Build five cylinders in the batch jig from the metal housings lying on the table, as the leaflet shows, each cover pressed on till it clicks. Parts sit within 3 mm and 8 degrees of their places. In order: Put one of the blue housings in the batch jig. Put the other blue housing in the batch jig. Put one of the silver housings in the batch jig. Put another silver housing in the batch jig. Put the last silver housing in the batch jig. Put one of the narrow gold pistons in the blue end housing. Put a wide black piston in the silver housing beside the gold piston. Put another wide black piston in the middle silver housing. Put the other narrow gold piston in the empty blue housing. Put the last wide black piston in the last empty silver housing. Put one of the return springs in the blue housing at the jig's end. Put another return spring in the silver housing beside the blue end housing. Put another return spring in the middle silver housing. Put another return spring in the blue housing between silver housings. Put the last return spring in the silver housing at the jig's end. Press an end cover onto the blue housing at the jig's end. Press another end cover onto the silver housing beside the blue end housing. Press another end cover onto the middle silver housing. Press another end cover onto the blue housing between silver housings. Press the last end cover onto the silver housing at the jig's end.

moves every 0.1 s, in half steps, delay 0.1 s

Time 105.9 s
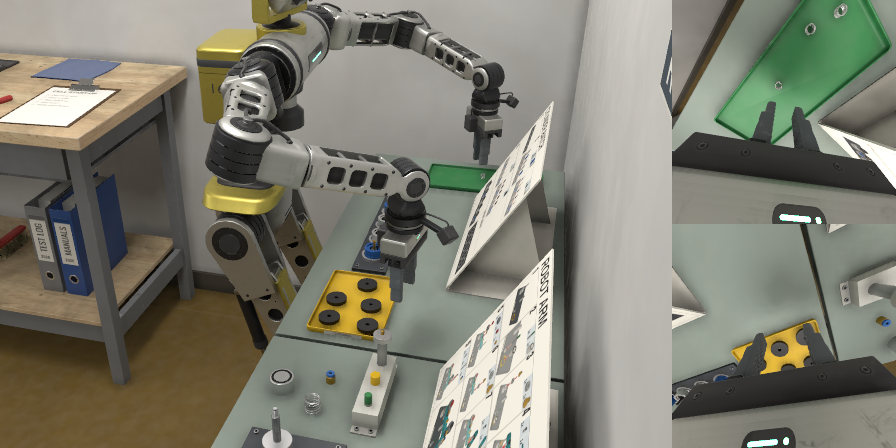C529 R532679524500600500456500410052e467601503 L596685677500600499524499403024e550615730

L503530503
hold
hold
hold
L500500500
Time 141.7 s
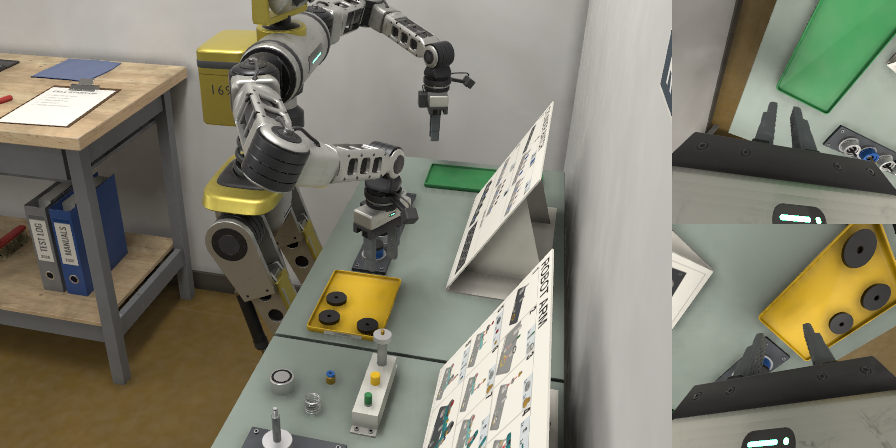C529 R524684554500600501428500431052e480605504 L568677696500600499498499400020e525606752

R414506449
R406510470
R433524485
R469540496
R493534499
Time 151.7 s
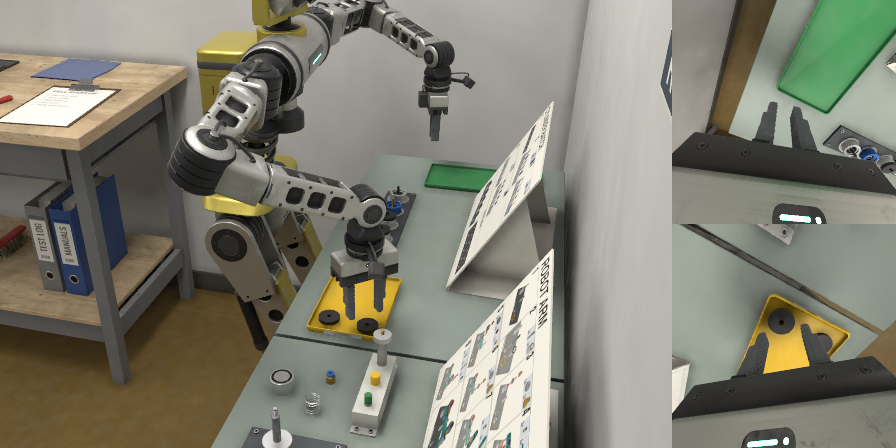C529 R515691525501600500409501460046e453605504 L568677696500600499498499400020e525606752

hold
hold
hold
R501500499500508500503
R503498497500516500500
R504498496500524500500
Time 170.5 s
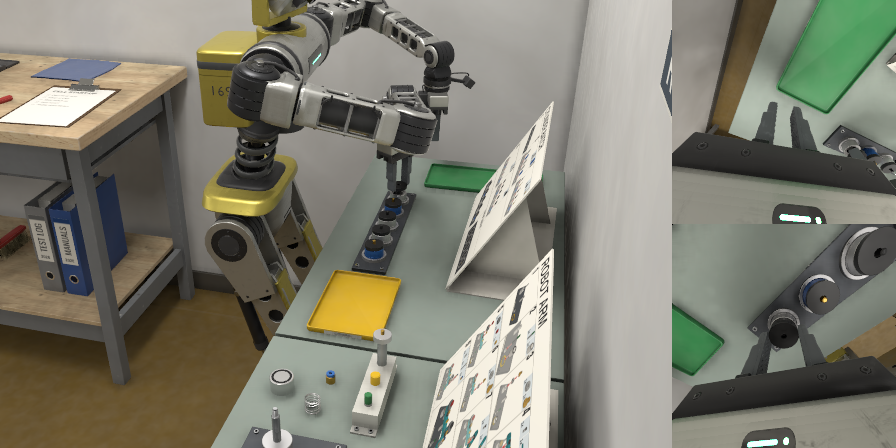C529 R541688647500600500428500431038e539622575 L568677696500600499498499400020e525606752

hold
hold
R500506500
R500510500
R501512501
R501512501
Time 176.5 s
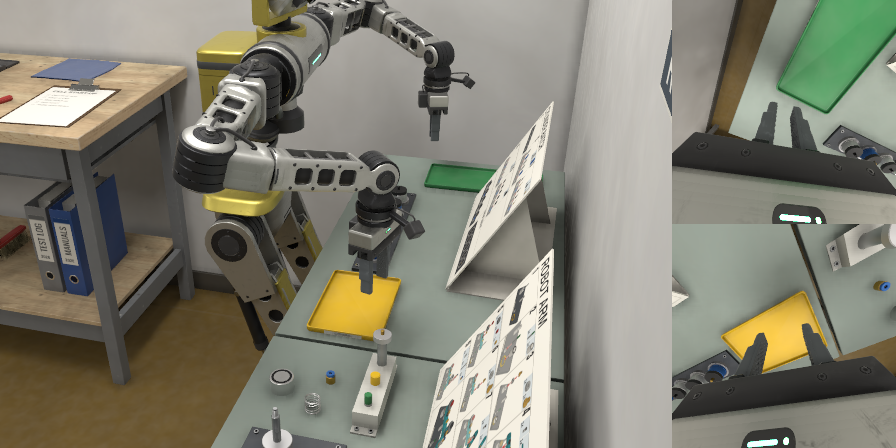C529 R520677528500600500449500414049e454605504 L568677696500600499498499400020e525606752

hold
hold
hold
hold
hold
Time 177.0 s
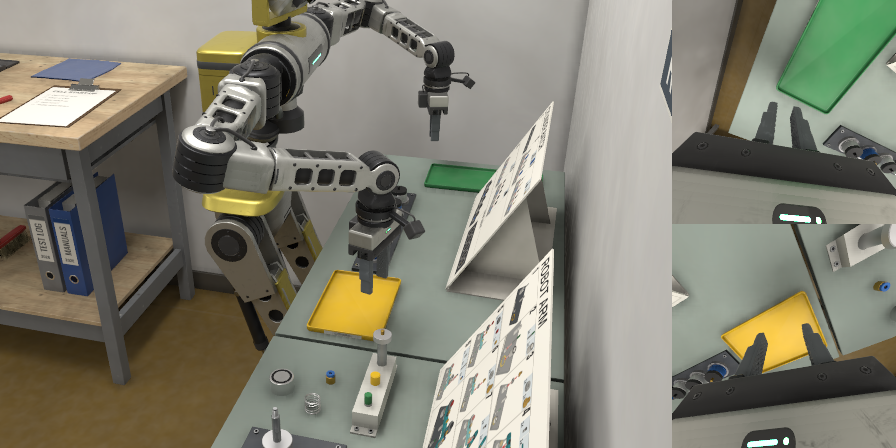C529 R520677528500600500449500414049e454605504 L568677696500600499498499400020e525606752

hold
hold
hold
hold
hold
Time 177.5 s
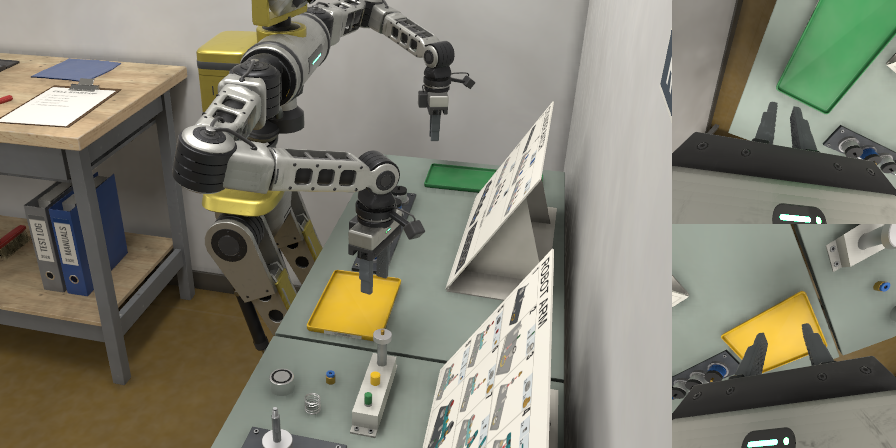C529 R520677528500600500449500414049e454605504 L568677696500600499498499400020e525606752

done
